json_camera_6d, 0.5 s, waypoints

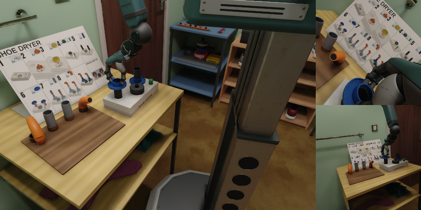R -168 -102 886, -2 81 58, -88 -30 38, 34, tips 15 23 124, 24 71 125, 7 72 125. Base. Camera 577, 2 -81 -59
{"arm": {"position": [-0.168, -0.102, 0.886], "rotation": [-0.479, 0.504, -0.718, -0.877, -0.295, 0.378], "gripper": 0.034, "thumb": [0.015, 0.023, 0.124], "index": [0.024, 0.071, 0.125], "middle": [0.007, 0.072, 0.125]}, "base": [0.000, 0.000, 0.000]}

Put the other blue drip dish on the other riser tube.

{"arm": {"position": [-0.169, -0.078, 0.903], "rotation": [-0.479, 0.504, -0.719, -0.878, -0.294, 0.378], "gripper": 0.019, "thumb": [0.017, 0.042, 0.119], "index": [0.023, 0.062, 0.123], "middle": [0.006, 0.063, 0.122]}, "base": [0.000, 0.000, 0.000]}
